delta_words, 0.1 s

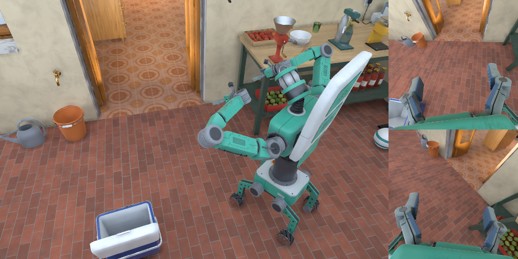R 422 1037 1668, -69 57 44, 53 -1 84, 116. L 160 1037 1398, -46 57 68, 83 0 56, 116. Base. Camera 1969, -1 68 73, 100 1 0

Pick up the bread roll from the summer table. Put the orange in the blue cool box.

R right 0 tipaway 0 L right 0 tipaway 0 open 1 B499450478
